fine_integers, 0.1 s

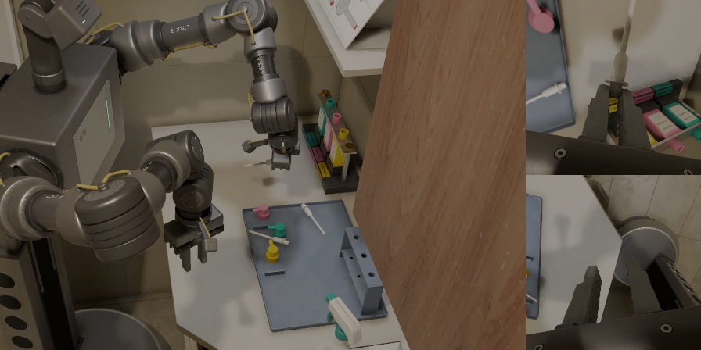R 400 -204 275, 0 0 -100, -68 -73 0, 28. L 520 262 176, -2 48 -88, -12 87 48, 11. Base. Camera 619 -1077 1327, -8 74 -67, 99 16 6
40043,-20435,27505,29236,-11476,-13,2761,52026,26216,17554,-1880,30289,7835,1077,0,0,0

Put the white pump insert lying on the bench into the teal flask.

40061,-20429,27495,29225,-11469,18,2761,53822,31465,20496,-4055,28555,8235,748,-7,0,1
